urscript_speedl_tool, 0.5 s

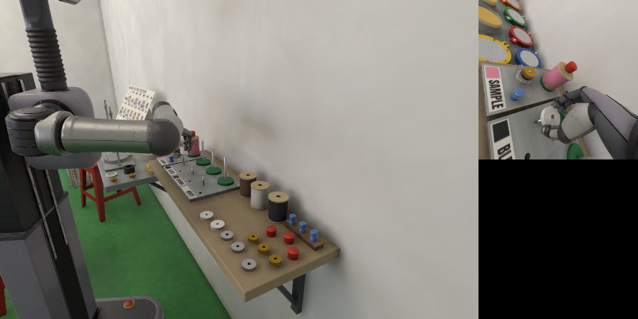R -218 392 1048, 0 100 0, 51 0 86, 30, tips 12 16 104, 20 58 105, 5 59 105, -9 36 46. Base. Camera 462, 0 38 93, 100 1 0

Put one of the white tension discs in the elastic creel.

speedl(in_tool([0.000, -0.002, 0.002, 0.00, 0.00, -0.02]), a=5)
rq_move(207)
set_thumb([0.000, 0.000, 0.000])
set_index([0.000, 0.000, 0.000])
set_middle([0.000, 0.000, 0.000])
set_ring([0.000, 0.000, 0.000])
set_base([0.000, 0.000, 0.000])
